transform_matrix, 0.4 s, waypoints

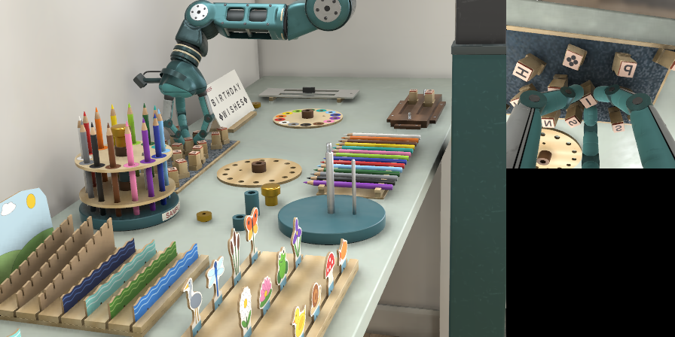R 468 83 42, 0 0 -100, -44 -90 0, 18, tips 0 -19 152, 12 7 153, -17 10 153. Base. Camera -179 1640 515, 30 -90 -31, -95 -29 -6
matrix: 0.898 -0.441 0.001 0.468 -0.441 -0.898 0.002 0.083 0.001 -0.002 -1.000 0.042; gripper: 0.018; thumb: 0.000 -0.019 0.152; index: 0.012 0.007 0.153; middle: -0.017 0.010 0.153
base: 0.000 0.000 0.000

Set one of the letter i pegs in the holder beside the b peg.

matrix: 0.898 -0.441 0.002 0.468 -0.441 -0.898 0.002 0.083 0.001 -0.002 -1.000 0.042; gripper: 0.014; thumb: 0.000 -0.020 0.153; index: 0.004 0.002 0.153; middle: -0.017 0.009 0.153
